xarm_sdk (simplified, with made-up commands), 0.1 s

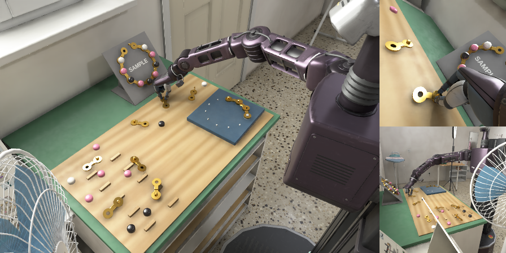R 659 -246 23, 0 0 -100, 96 27 0, 1, tips 13 29 105, 13 47 106, 5 37 62, -8 33 56, -18 33 50. Base. Camera 104 498 793, 35 -61 -71, -87 -50 0
arm.set_servo_cartesian([659.1, -246.1, 23.1, 179.8, -0.2, 105.7])
arm.set_gripper_position(7)
arm.move_thumb(12.7, 28.6, 105.0)
arm.move_index(13.5, 47.0, 106.2)
arm.move_middle(5.2, 36.6, 62.1)
arm.move_ring(-8.2, 33.3, 55.5)
arm.move_little(-17.6, 33.2, 50.3)
base.move(0.0, 0.0, 0.0)

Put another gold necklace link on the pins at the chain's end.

arm.set_servo_cartesian([659.0, -246.3, 22.6, 179.8, -0.1, 105.7])
arm.set_gripper_position(3)
arm.move_thumb(13.7, 40.6, 100.0)
arm.move_index(15.5, 35.1, 101.2)
arm.move_middle(5.2, 36.6, 59.1)
arm.move_ring(-8.2, 33.3, 52.5)
arm.move_little(-17.6, 33.2, 48.3)
base.move(0.0, 0.1, 0.0)
